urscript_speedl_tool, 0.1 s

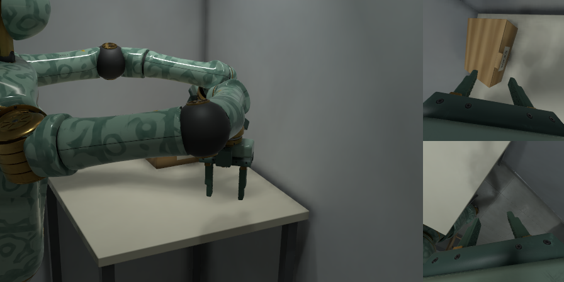R 47 581 1225, 1 100 0, 98 0 -19, 59. L -33 567 1656, -30 76 57, 36 65 -67, 68. Base. Camera 723, 1 35 94, 100 -3 0

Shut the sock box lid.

speedl(in_tool([0.000, 0.000, 0.000, 0.00, 0.00, 0.00]), a=5) # right
rq_move(118) # right
speedl(in_tool([0.000, 0.000, 0.000, 0.00, 0.00, 0.00]), a=5) # left
rq_move(90) # left
set_base([0.000, 0.000, 0.00])
